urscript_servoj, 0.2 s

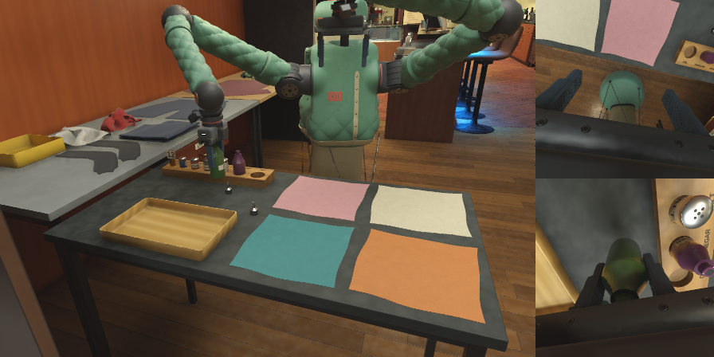R joints -31 128 18 110 -65 64 -43, 693 -471 116, 0 -1 -100, -96 29 0, 50. L joints 116 20 -84 94 115 -102 62, 678 -79 403, 0 0 -100, -29 -96 0, 110. Torso joints 456. Base. Camera 1753 -198 525, -91 -9 -41, -8 100 -5
servoj([-0.5343, 2.2261, 0.3067, 1.9246, -1.1276, 1.1097, -0.7494]) # right
rq_move(140) # right
servoj([2.0203, 0.3498, -1.4615, 1.6475, 2.0138, -1.7839, 1.0734]) # left
rq_move(0) # left
set_torso([0.456])
set_base([0.000, 0.000, 0.0000])

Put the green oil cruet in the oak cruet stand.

servoj([-0.5522, 2.2659, 0.3332, 1.9580, -1.1140, 1.0829, -0.6945]) # right
rq_move(154) # right
